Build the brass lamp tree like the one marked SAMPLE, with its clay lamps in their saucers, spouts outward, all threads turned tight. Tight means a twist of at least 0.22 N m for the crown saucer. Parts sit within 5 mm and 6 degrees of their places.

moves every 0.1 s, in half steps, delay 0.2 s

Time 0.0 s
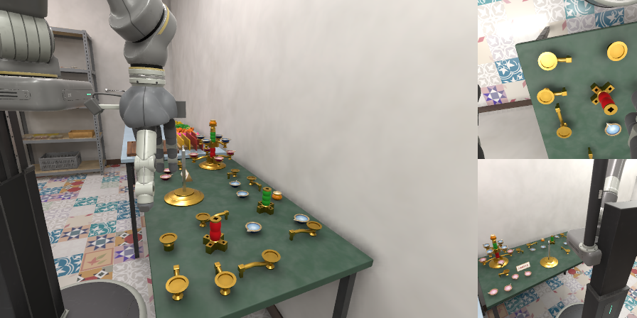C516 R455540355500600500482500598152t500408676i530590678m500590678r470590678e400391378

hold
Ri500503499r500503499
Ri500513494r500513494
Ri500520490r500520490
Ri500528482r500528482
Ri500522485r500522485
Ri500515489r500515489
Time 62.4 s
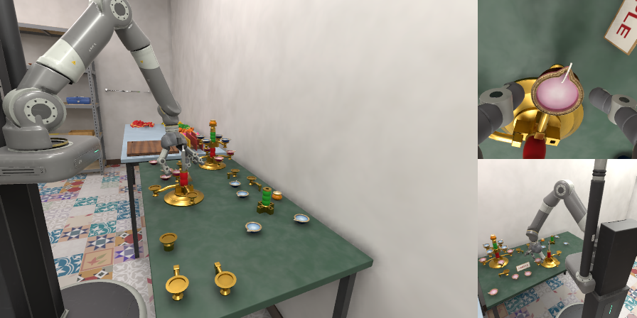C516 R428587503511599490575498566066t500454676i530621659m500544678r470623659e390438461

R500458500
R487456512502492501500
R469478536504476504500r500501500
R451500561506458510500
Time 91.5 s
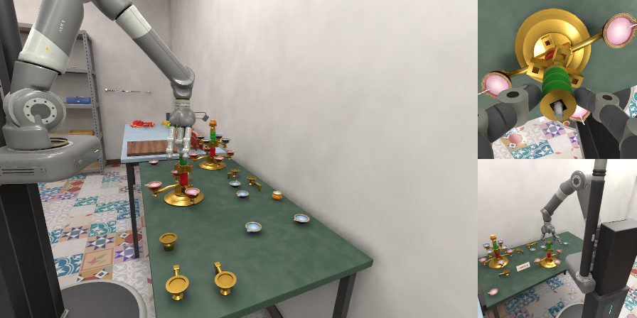C516 R442557477500600496501496400032t500471675i530608670m500527678r470598675e378425440

Ri500507495m500501500r500515489
Ri500511491r500511491
Ri500509492r500508493
Ri500505495r500505496
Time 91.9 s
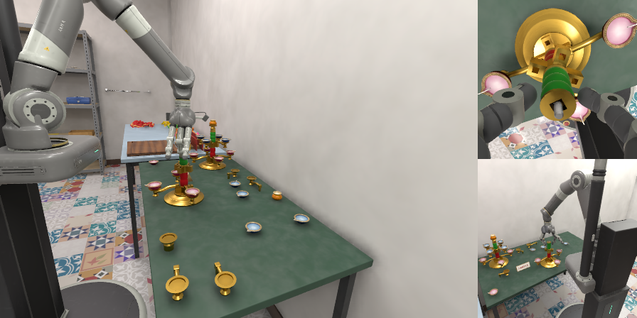C516 R442557477500600496501496400041t500466676i530615665m500531678r470616664e378425440

Ri500503497
hold
R500494500
R500470500
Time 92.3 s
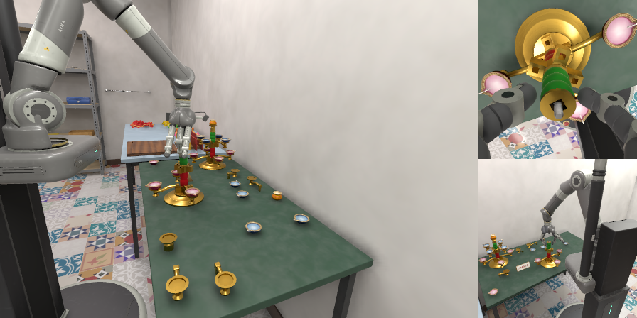C516 R442557477500600496501496400042t500466676i530623658m500531678r470625657e378425440

R504448496
R522454482500506500500
R543476468500512500500
R555498445499518502500
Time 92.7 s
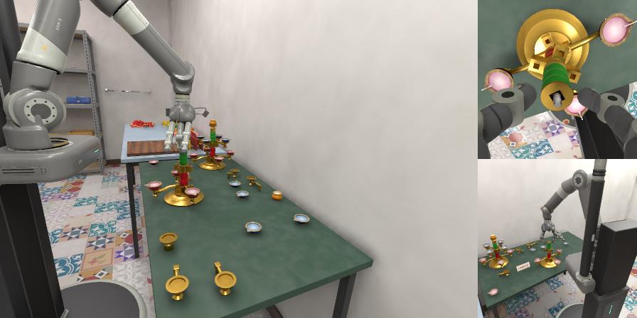C516 R443551477500600496501496400042t500466676i530624657m500531678r470625657e376423437

R553510422499522502500
R540524404500526500500
R527534393501532498500
R515542386501536498500
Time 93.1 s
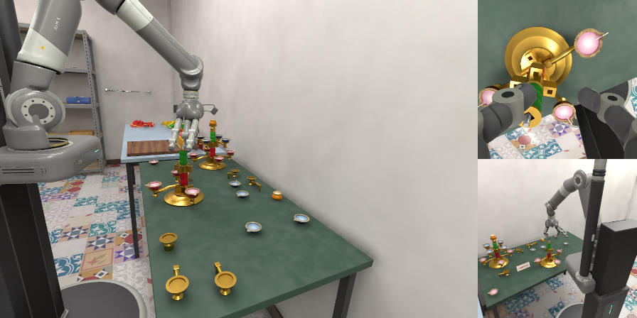C516 R453549465499600495488495401042t500466676i530624657m500531678r470625657e379424436

R509546384498538499500
R507546385498540499500
R507546385500542500500
R506544382500542500500
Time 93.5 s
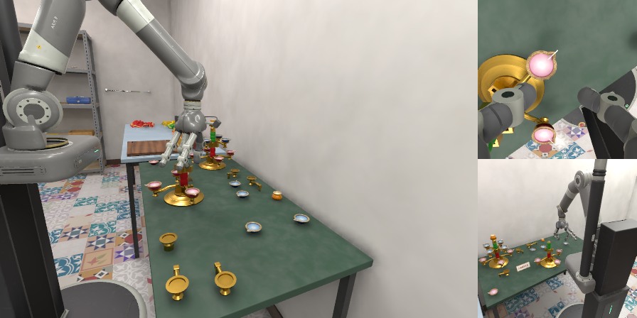C516 R457558441498600496462496407042t500466676i530624657m500531678r470625657e384425433

R508542383498542499500
R509542384498542499500
R512542383498542499500
R513542381498540499500
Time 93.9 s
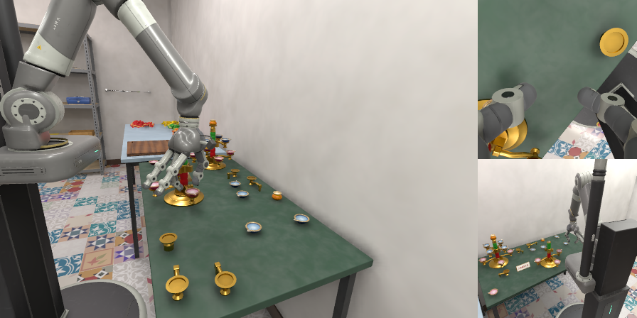C516 R459568415497600497435496424042t500466676i530624657m500531678r470625657e394428430

R512542383498538499500e559534458
R512542383498536499500
R509544384499534497500
R507542394499528497500
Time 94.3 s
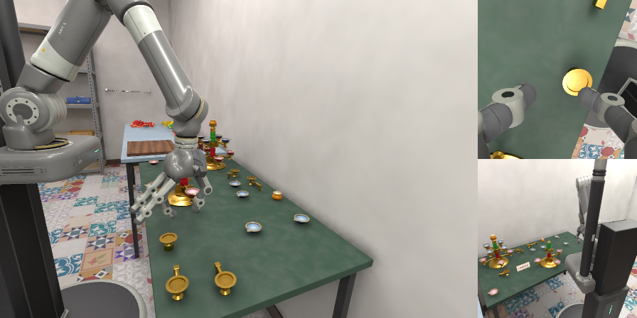C516 R462578389496600498415495448042t500466676i530624657m500531678r470625657e407435423

R504538408498522499500
R502530429498516499500
R501520453498510499500
R500508478
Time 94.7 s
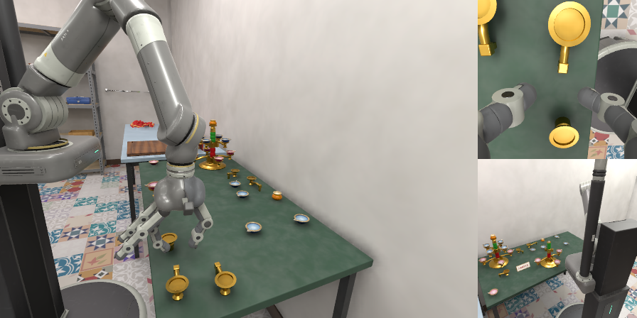C516 R463587365496600499405496468042t500466676i530624657m500531678r470625657e419444412

R500502496
R499500502500500500500
hold
R500500500
